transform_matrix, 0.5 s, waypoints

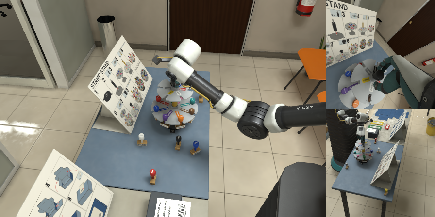R 561 -432 253, 0 0 -100, 52 -85 0, 37, tips 15 21 124, 24 73 125, 6 73 125, -10 41 59, -22 40 54. Base. Camera 303 319 888, 27 -65 -71, -93 -37 -1
matrix: 0.852 0.524 -0.004 0.561 0.524 -0.852 0.003 -0.432 -0.002 -0.005 -1.000 0.253; gripper: 0.037; thumb: 0.015 0.021 0.124; index: 0.024 0.073 0.125; middle: 0.006 0.073 0.125; ring: -0.010 0.041 0.059; little: -0.022 0.040 0.054
base: 0.000 0.000 0.000

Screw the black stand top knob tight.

matrix: 0.007 1.000 0.000 0.561 1.000 -0.007 0.002 -0.433 0.002 0.000 -1.000 0.254; thumb: 0.015 0.020 0.124; ring: -0.010 0.041 0.064; little: -0.022 0.039 0.059
base: 0.000 0.000 -0.001
